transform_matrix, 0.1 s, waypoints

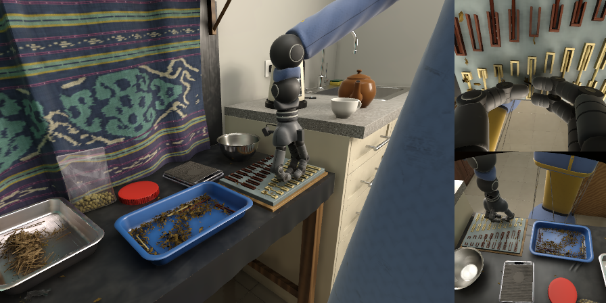R 589 -190 34, -9 -3 -100, 27 -96 0, 4, tips 0 -14 158, 15 13 160, -15 12 161. Base. Camera 49 311 385, 83 -45 -34, -49 -87 -4
matrix: 0.959 0.267 -0.093 0.589 0.265 -0.964 -0.027 -0.190 -0.097 0.001 -0.995 0.034; gripper: 0.004; thumb: 0.000 -0.014 0.158; index: 0.015 0.013 0.160; middle: -0.015 0.012 0.161
base: 0.000 0.000 0.000

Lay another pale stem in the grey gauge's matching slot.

matrix: 0.960 0.264 -0.094 0.590 0.263 -0.965 -0.018 -0.186 -0.096 -0.008 -0.995 0.044; thumb: 0.000 -0.014 0.159; middle: -0.015 0.013 0.161
